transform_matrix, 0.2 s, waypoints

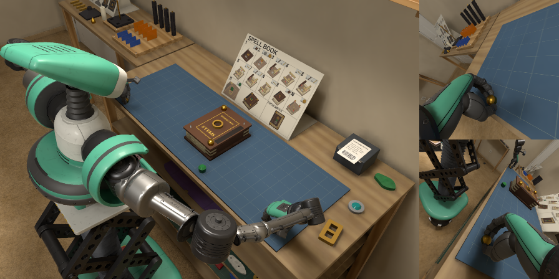R 396 -468 23, 0 0 -100, -1 100 0, 18, tips 15 30 123, 23 64 125, 6 62 125, -10 40 61, -21 40 55. L 370 433 23, -1 1 -100, -64 -77 0, 20, tips 15 -30 124, 24 -65 124, 7 -65 125, -10 -40 59, -21 -39 54. Base. Camera -193 -859 1081, 46 56 -70, 77 -63 0
right matrix: -1.000 -0.009 0.000 0.396 -0.009 1.000 0.003 -0.468 0.000 0.003 -1.000 0.023; gripper: 0.018; thumb: 0.015 0.030 0.123; index: 0.023 0.064 0.125; middle: 0.006 0.062 0.125; ring: -0.010 0.040 0.061; little: -0.021 0.040 0.055
left matrix: 0.770 -0.638 -0.006 0.370 -0.638 -0.770 0.007 0.433 -0.009 -0.002 -1.000 0.023; gripper: 0.020; thumb: 0.015 -0.030 0.124; index: 0.024 -0.065 0.124; middle: 0.007 -0.065 0.125; ring: -0.010 -0.040 0.059; little: -0.021 -0.039 0.054
base: 0.000 0.000 0.000

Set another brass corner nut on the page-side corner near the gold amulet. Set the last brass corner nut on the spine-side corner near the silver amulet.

right matrix: -1.000 -0.008 0.001 0.397 -0.008 1.000 0.002 -0.468 -0.001 0.002 -1.000 0.023; gripper: 0.004; thumb: 0.016 0.038 0.121; index: 0.022 0.059 0.124; middle: 0.006 0.058 0.123; ring: -0.010 0.040 0.058; little: -0.021 0.040 0.053
left matrix: 0.770 -0.638 -0.006 0.370 -0.638 -0.770 0.007 0.433 -0.009 -0.002 -1.000 0.024; gripper: 0.004; thumb: 0.015 -0.036 0.123; index: 0.023 -0.063 0.124; middle: 0.006 -0.062 0.124; ring: -0.010 -0.041 0.058; little: -0.021 -0.040 0.053
